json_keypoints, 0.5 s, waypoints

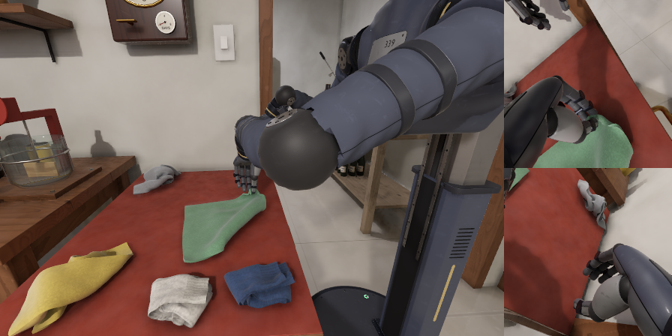R 385 -320 918, 0 -18 -98, 100 0 0, 40, tips 15 20 125, 21 74 126, 4 75 126, -12 75 121, -28 76 110. L 407 -109 848, -1 8 -100, -9 99 8, 0, tips 16 -40 123, 21 -56 126, 4 -55 124, -12 -50 122, -28 -52 109. Base. Camera 417 548 1161, -1 -94 -35, -100 2 -3
{"right": {"points": [384.7, -298.0, 1035.8, 354.8, -319.8, 917.8, 414.6, -319.6, 917.8], "thumb": [15.0, 19.7, 124.5], "index": [20.8, 74.1, 125.7], "middle": [3.9, 74.7, 125.7], "ring": [-12.2, 75.1, 121.5], "little": [-27.5, 76.4, 109.7]}, "left": {"points": [407.8, -118.2, 967.8, 406.0, -98.8, 849.0, 407.8, -119.1, 847.4], "thumb": [16.2, -39.9, 123.5], "index": [21.4, -55.7, 125.8], "middle": [4.2, -54.8, 124.4], "ring": [-12.2, -50.1, 121.9], "little": [-28.0, -52.1, 109.3]}, "base": [0.0, 0.0, 0.000]}

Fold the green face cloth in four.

{"right": {"points": [384.8, -298.0, 1036.1, 354.8, -319.7, 918.1, 414.8, -319.5, 918.0], "thumb": [15.1, 19.4, 124.6], "index": [20.7, 74.3, 125.7], "middle": [3.7, 74.6, 125.3], "little": [-27.5, 76.5, 109.7]}, "left": {"points": [392.2, -137.2, 948.5, 390.6, -115.5, 830.1, 392.4, -135.3, 828.1], "thumb": [16.1, -50.6, 119.8], "index": [20.0, -47.9, 122.5], "middle": [4.4, -52.8, 123.6], "ring": [-12.2, -50.0, 121.9], "little": [-27.9, -53.0, 109.4]}}
